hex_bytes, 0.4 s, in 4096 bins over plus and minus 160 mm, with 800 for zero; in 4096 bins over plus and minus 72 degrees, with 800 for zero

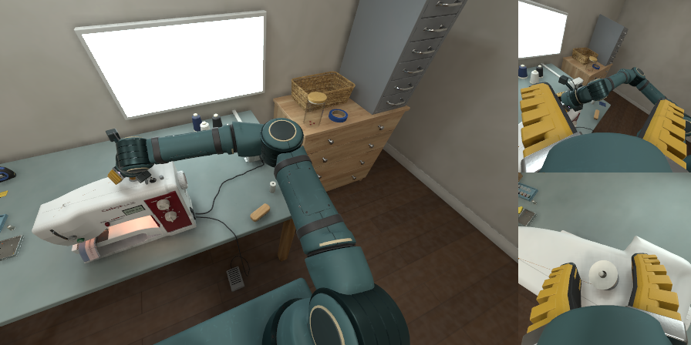R -399 467 425, -59 70 40, 57 0 82, 58. L -459 186 204, 69 7 72, 71 -25 -65, 87. Camera 794, 0 75 66, 100 0 0

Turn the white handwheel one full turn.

7F181B62780A8518455A8800800800800800800009
